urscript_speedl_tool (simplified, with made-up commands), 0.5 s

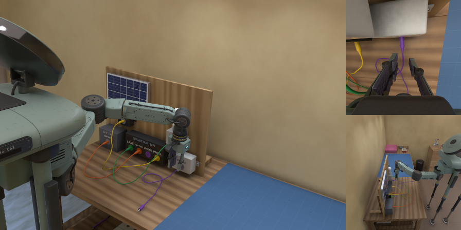R 57 726 1282, -5 99 16, 78 13 -60, 28. Base. Camera 809, 2 36 93, 100 -6 0

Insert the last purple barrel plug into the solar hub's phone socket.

speedl(in_tool([-0.146, 0.017, -0.028, -0.23, 0.19, 1.66]), a=5)
rq_move(196)
set_base([0.000, 0.000, 0.000])
